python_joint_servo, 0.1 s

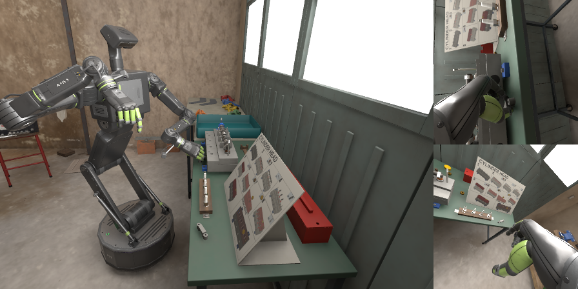R joints 72 76 -41 125 78 -93 43, 413 -325 1136, -1 0 -100, 100 1 -1, 53, tips 15 0 124, 15 93 125, 6 44 74, -10 40 66, -21 39 59. L joints 47 15 -84 97 -9 -102 42, 483 80 838, 26 67 -70, -95 30 -6, 3, tips 15 -32 124, 16 -57 125, 6 -44 71, -10 -40 64, -21 -39 57. Torso joints 446. Base. Camera 1010 -859 1403, -38 83 -40, 90 43 3
right.servo_j([1.257, 1.324, -0.717, 2.176, 1.358, -1.616, 0.746])
right.gripper.move(0.053)
right.move_thumb(0.015, 0.000, 0.124)
right.move_index(0.015, 0.093, 0.125)
right.move_middle(0.006, 0.044, 0.074)
right.move_ring(-0.010, 0.040, 0.066)
right.move_little(-0.021, 0.039, 0.059)
left.servo_j([0.829, 0.254, -1.464, 1.697, -0.155, -1.786, 0.724])
left.gripper.move(0.003)
left.move_thumb(0.015, -0.032, 0.124)
left.move_index(0.016, -0.057, 0.125)
left.move_middle(0.006, -0.044, 0.071)
left.move_ring(-0.010, -0.040, 0.064)
left.move_little(-0.021, -0.039, 0.057)
torso.move(0.446)
base.move(0.000, 0.000, 0.000)

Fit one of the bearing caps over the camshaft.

right.gripper.move(0.052)
right.move_thumb(0.015, 0.001, 0.124)
right.move_index(0.015, 0.092, 0.125)
right.move_little(-0.022, 0.039, 0.059)
left.servo_j([0.828, 0.259, -1.468, 1.707, -0.156, -1.781, 0.719])
left.gripper.move(0.000)
left.move_thumb(0.016, -0.041, 0.122)
left.move_index(0.017, -0.050, 0.122)
left.move_middle(0.006, -0.044, 0.068)
left.move_ring(-0.010, -0.040, 0.061)
left.move_little(-0.020, -0.040, 0.055)
